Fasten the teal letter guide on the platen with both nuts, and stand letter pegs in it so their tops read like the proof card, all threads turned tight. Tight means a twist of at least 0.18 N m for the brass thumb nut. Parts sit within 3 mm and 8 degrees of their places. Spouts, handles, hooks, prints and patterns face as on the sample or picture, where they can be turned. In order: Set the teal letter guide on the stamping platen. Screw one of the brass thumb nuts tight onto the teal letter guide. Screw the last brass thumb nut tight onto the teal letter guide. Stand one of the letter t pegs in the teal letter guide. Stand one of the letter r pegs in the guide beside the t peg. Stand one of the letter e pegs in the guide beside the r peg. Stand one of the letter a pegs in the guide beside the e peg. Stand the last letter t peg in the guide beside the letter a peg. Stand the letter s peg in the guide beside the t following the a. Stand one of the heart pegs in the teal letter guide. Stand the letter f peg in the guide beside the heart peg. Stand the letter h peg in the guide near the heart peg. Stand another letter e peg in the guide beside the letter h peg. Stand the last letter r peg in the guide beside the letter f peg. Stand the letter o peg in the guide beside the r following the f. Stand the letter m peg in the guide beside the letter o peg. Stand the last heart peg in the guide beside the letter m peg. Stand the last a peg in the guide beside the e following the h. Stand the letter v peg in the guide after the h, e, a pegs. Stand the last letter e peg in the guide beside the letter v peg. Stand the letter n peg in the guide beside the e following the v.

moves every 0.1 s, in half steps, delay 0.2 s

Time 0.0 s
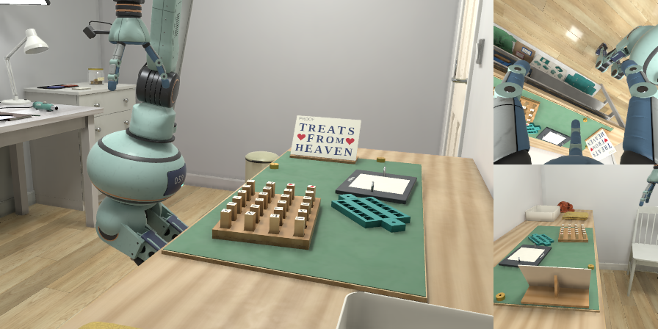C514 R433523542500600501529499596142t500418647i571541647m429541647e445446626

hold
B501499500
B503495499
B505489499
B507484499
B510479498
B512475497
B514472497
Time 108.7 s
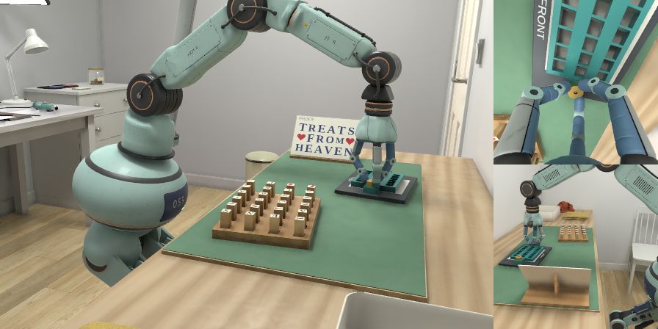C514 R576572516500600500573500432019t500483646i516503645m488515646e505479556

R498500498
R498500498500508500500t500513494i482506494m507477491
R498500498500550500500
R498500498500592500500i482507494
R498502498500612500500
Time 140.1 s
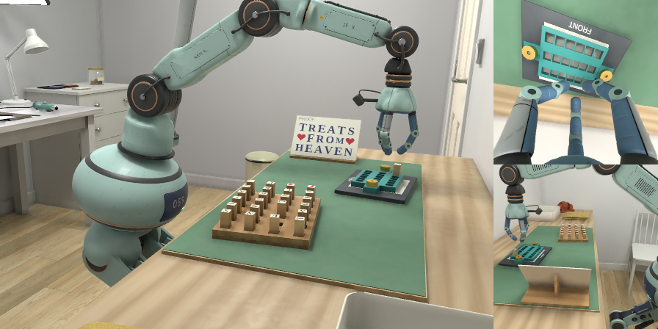C514 R590558535499600499568501573024t500480646i517510646m483510646e511482565

R418500430502590500500
R418500430502592500500
R418502428500592500500
R418502430500590500500
R418500430500592500500
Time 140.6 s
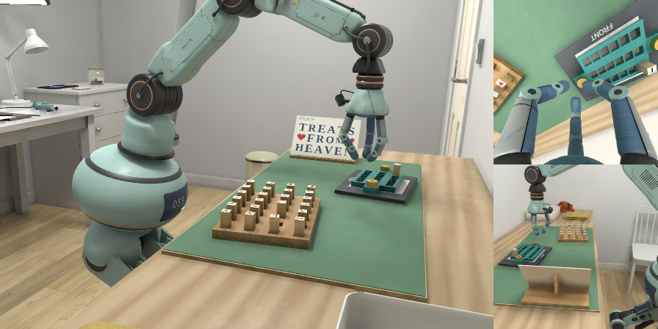C514 R568558516500600500600500496024t500480646i518510646m483510646e498470559

R420500430500590502500
R420500430500590502500
R418500430500590500500
R418500430500592500500
R420500432500590500500
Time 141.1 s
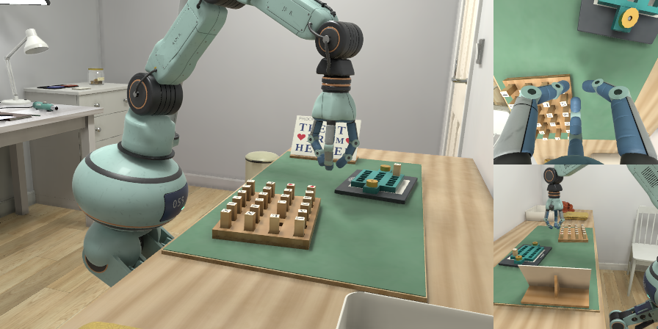C514 R545558496500600500561501421024t500480646i518510646m483510646e488465553

R424504436500584502500
R434506444500574502500
R450512456500556500500
R468522472498536500500
R484526486498518502500
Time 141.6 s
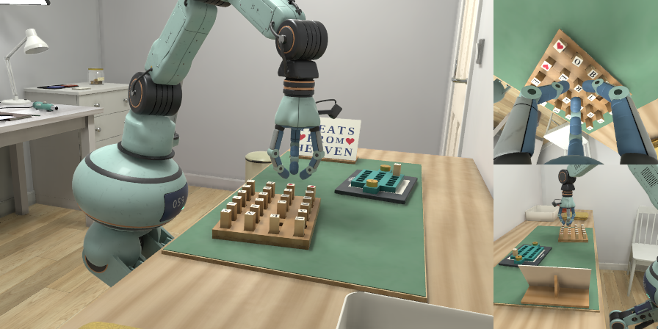C514 R525559479500600501488501401024t500480646i518510646m483510646e481465546

R494522496500506500500
R500514500
hold
hold
hold
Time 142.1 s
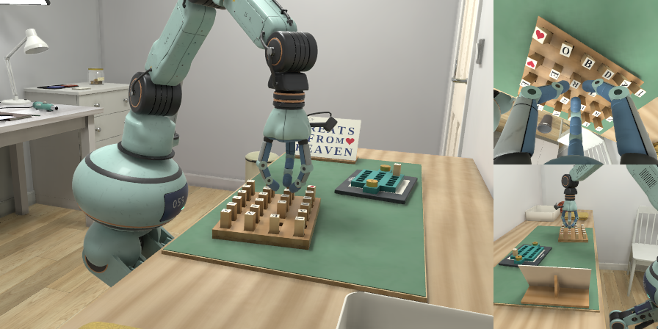C514 R522565476500600501476501403024t500480646i518510646m483510646e480466543

R500504500
R500510500
R500518500
R500524500
R502520500
R500512500
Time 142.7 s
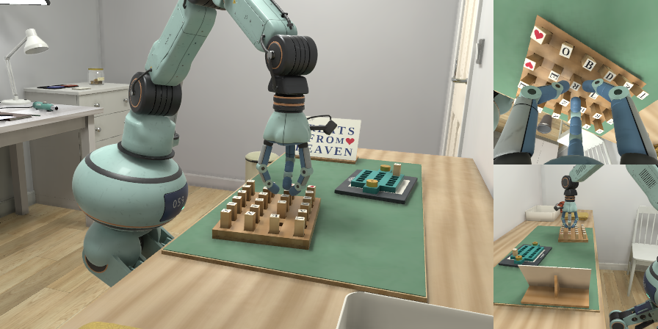C514 R522567476500600501476501403024t500480646i518510646m483510646e481467543

R500506500
hold
hold
hold
Rt500504500i497498500m503498500
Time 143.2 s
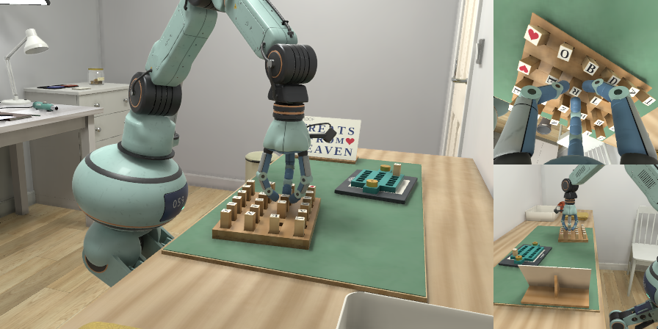C514 R522570476500600501476501403024t500480646i518510646m483510646e482468542

hold
Ri497498500
Ri498499499m502499499
Ri498499499m502499499
Rt500501499m503499499
R500494500
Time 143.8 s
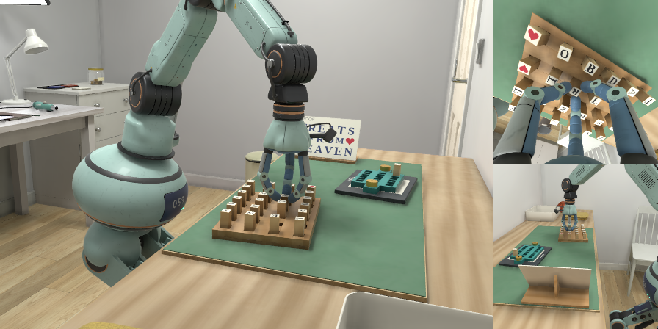C514 R522570476500600501476501403018t500484646i515509646m485508646e482468542

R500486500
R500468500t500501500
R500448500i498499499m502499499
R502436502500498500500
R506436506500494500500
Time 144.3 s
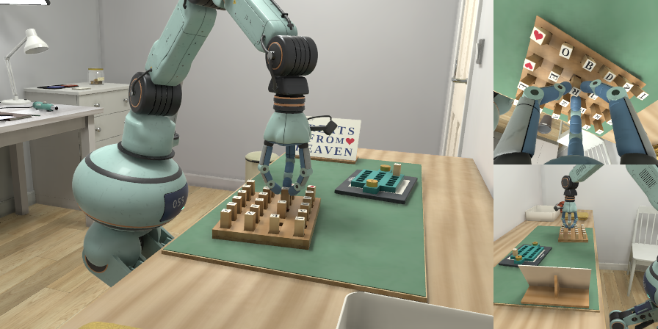C514 R522565476500600501476501403017t500484646i515509646m486508646e481467543

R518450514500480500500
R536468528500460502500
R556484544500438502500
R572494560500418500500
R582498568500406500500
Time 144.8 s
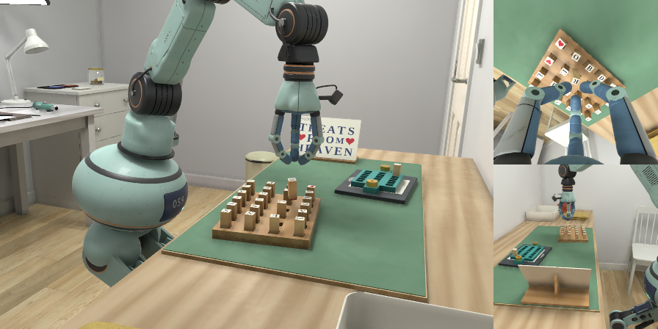C514 R528551481500600500499500400015t500484646i514508645m487507645e480463548

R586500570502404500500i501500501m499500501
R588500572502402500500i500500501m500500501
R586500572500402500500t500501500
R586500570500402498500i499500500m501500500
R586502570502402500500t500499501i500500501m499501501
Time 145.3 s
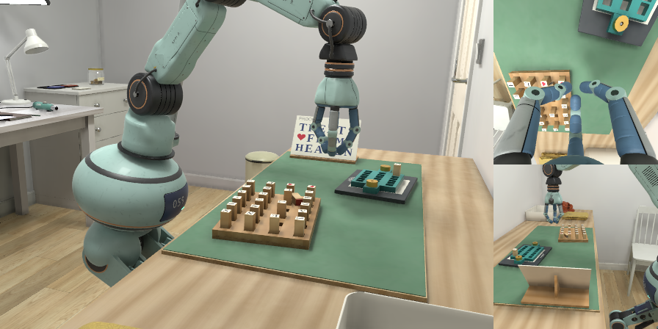C514 R551551500499600500578501437015t500485646i514508646m487507646e487464554

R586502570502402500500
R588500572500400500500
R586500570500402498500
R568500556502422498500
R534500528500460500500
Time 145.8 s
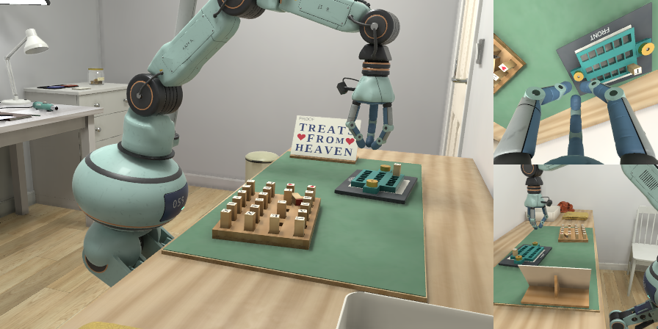C514 R574551520499600500597501526016t500484647i514508647m486508647e499471559

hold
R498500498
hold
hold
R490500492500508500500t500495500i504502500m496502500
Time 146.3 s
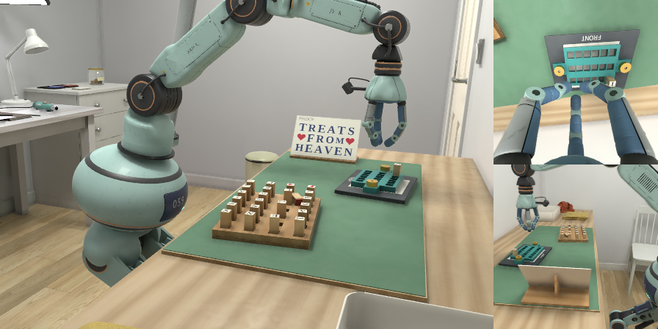C514 R581551525499600500586501551016t500484647i514508647m486508647e504475561

R478502482500518500500
R460504464500536500500
R442506448500552500500t500499500
R428508436500566500500
R420506430500572500500
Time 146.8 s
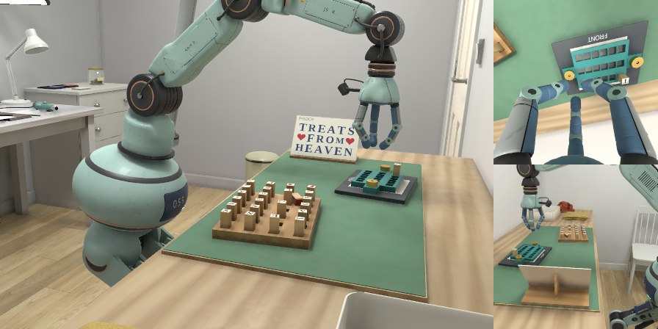C514 R574552519499600500595501532024t500479647i517510647m483510647e501473560

R414508424500576500500
R414508424500576500500
R416508426500576500500
R416510426498576500500
R416510426498576502500
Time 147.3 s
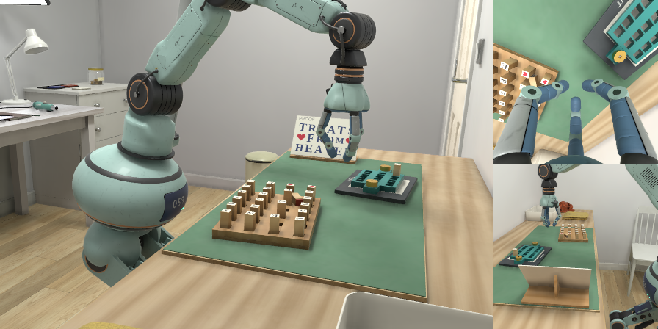C514 R552554500500600501593501463025t500479647i518510647m482510647e491467554

R416508424500576500500
R416508426500576500500
R414510426500576502500
R416510426500574500500
R416510426500574500500
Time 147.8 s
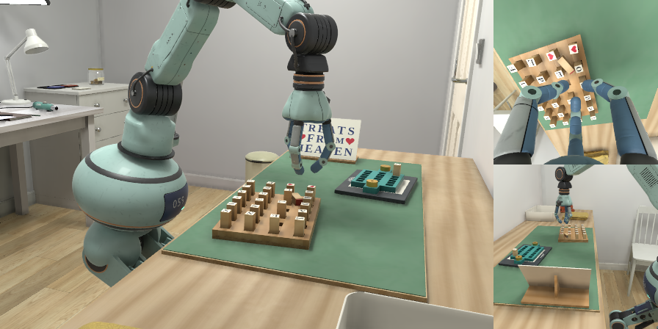C514 R529556479500600501545501411025t500479647i518510647m482510647e483466546

R424510434500568502500
R438512446498558502500
R458522462498538500500
R476530478500522500500
R488528490
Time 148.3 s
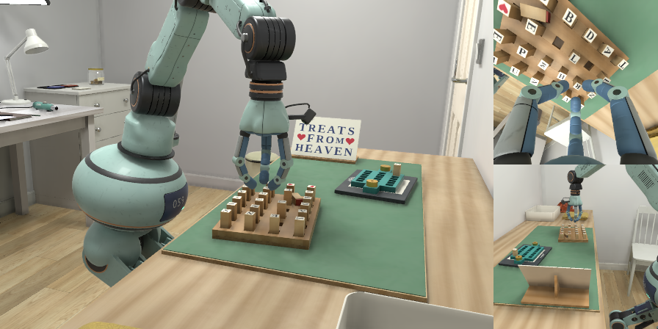C514 R509560461500600501484501401025t500479647i518510647m482510647e476469536

R498520498
R502510502498500500500
hold
hold
hold
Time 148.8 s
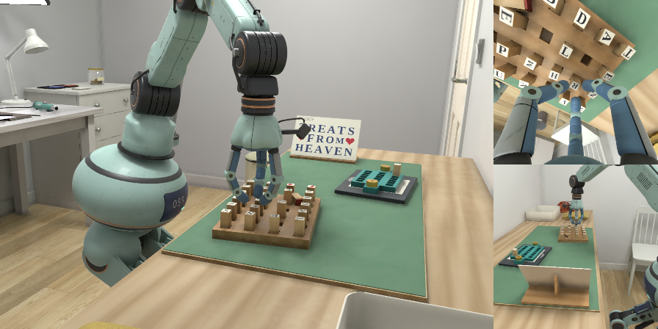C514 R507565460500600501477501403025t500479647i518510647m482510647e476471533

R500504500
R498508500
R498514500
R500520500
R502518500
R500512500
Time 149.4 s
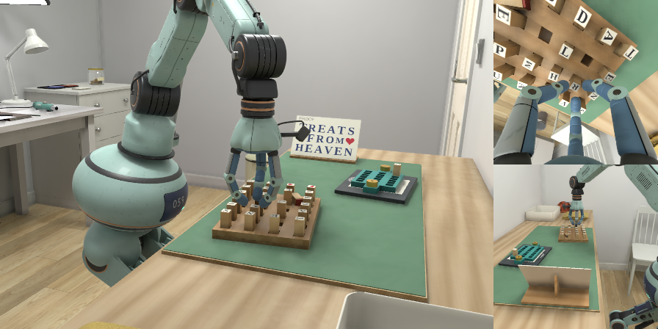C514 R507567459500600501477501403025t500479647i518510647m482510647e476471533

hold
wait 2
Rt500502499i497498499m503498499
Rt500503499i496498498m504498498
Rt500502499i497499499m502499499
Rt500502499i498499499m502499499
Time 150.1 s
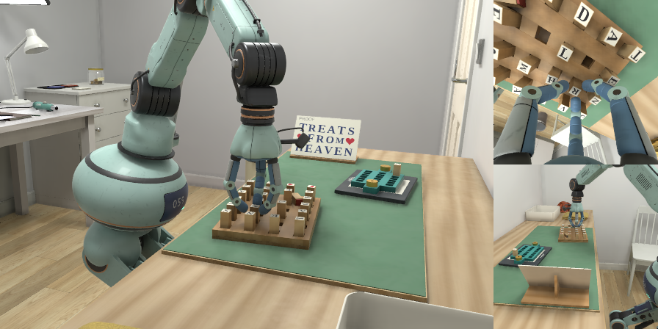C514 R507570459500600501478501403024t500480647i517510647m482510647e476472532

Rt500501500
hold
R500496500
R500486500
R500468500i498499500
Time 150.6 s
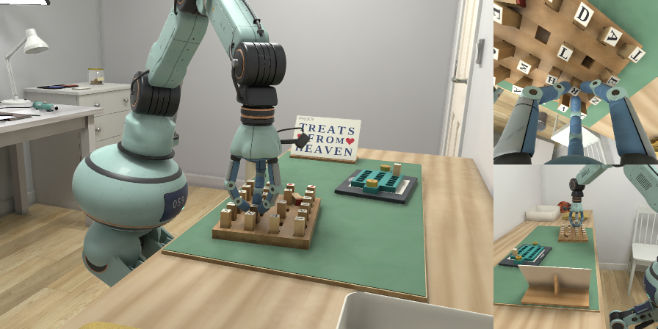C514 R507570459500600501478501403018t500482646i515508646m485509646e476472532

R500448500
R502438502500498502500
R506438504502494502500t500501500m502499500
R518448514502484500500
R534466528500470500500
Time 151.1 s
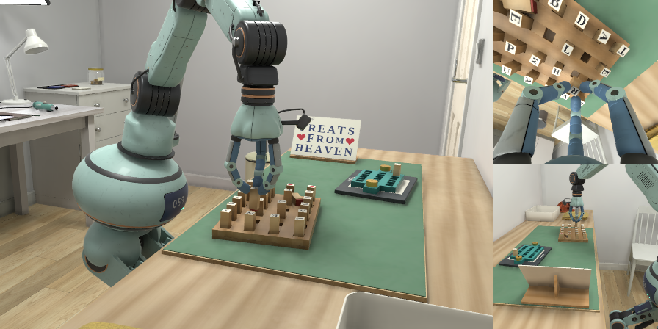C514 R507559460500600501478500402018t500482646i514508646m485508646e475469535

R552482546500452500500
R568494560500436500500
R578500568500428500500
R582500570500424500500
R584500572502422500500
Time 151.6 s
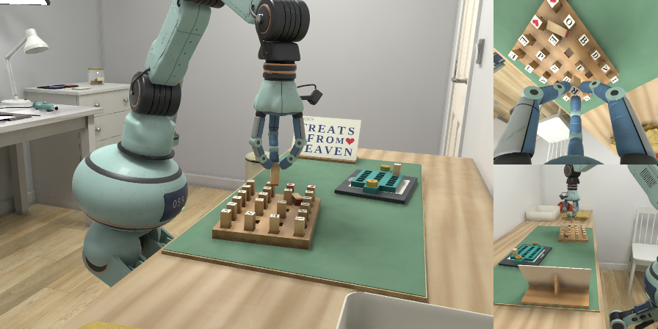C514 R518551470499600501515501401018t500482646i514508646m485508646e478466542

R584500572502422500500
R584500572502422498500
R584500572502422498500
R582500572500422500500m502499499
R584500572500422500500
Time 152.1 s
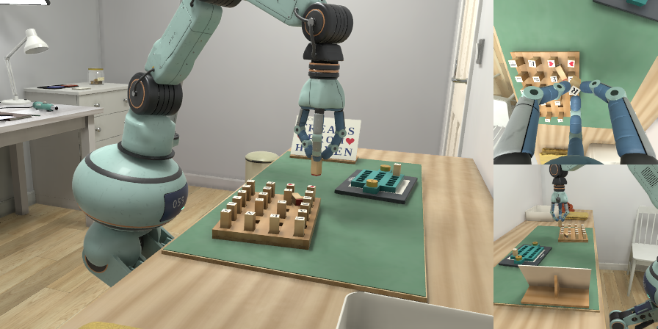C514 R541551489499600501578501437018t500482646i514508646m485508646e485465550

R582500572502422498500
R582500572502422498500
R582500572500422500500
R584500572500422500500
R584500572500422498500
